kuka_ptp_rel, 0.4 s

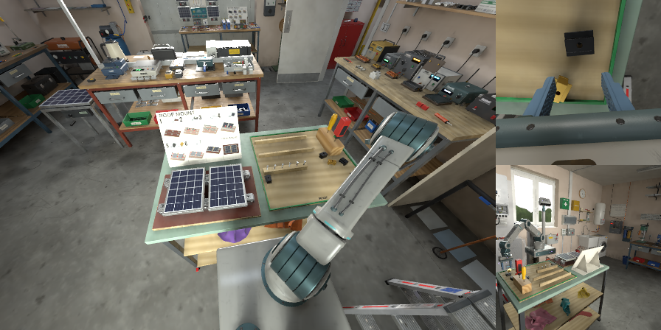R joints 56 52 -2 76 2 53 -65, 398 -521 79, 0 0 -100, 13 -99 0, 59. Torso joints 610. Base. Camera 2 137 738, 64 -11 -76, -17 -99 0

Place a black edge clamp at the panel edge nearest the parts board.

SET_base({forward 37.3, left 0.0, turn_left 0.01})
